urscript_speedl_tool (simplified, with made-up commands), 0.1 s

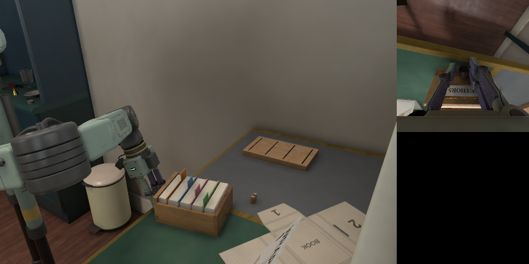R -142 540 747, 30 95 -12, 36 0 93, 29. Base. Camera 568, -2 41 91, 100 5 0

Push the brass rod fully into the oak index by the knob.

speedl(in_tool([0.018, -0.003, -0.100, 0.00, 0.00, 0.00]), a=5)
rq_move(194)
set_base([0.000, 0.000, 0.00])
